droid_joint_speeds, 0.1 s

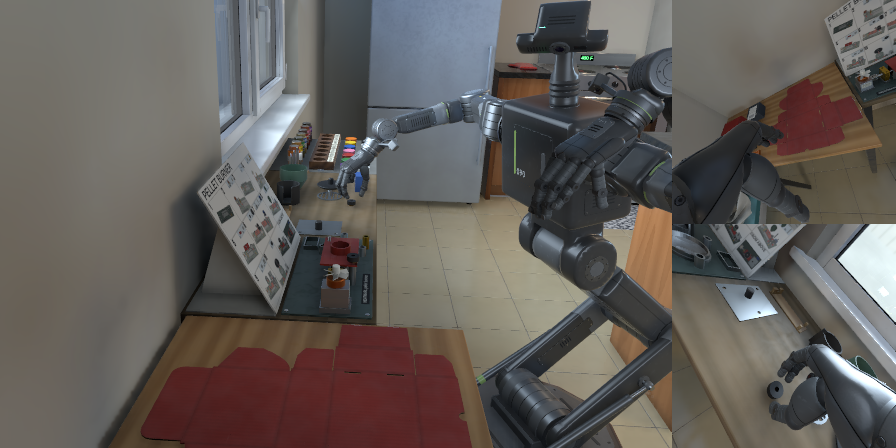R joints 104 110 -110 106 92 -40 -14, 348 -547 40, 0 0 -100, 99 10 0, 36, tips 15 21 124, 23 72 125, 6 72 125, -10 40 66, -22 39 59. L joints -42 84 99 121 96 -100 25, 326 427 334, 0 0 -100, -100 0 0, 96, tips 15 12 123, 21 -106 124, 4 -106 125, -13 -107 122, -28 -104 102. Torso joints 201. Base. Camera 922 1155 630, -27 -89 -36, -96 28 2

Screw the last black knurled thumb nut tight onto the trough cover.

[-0.01, -0.04, 0.01, 0.04, -0.07, 0.01, 0.11, 0.62, 0.000, 0.000, 0.000, 0.000, 0.000, 0.000, 0.000, 0.000, 0.000, 0.000, 0.000, 0.000, 0.000, 0.000, 0.000, 0.00, 0.00, 0.00, 0.00, 0.00, 0.00, 0.00, 0.00, 0.000, 0.000, 0.000, 0.000, 0.000, 0.000, 0.000, 0.000, 0.000, 0.000, 0.000, 0.000, 0.000, 0.000, 0.000, 0.000, 0.000, 0.000, 0.00]
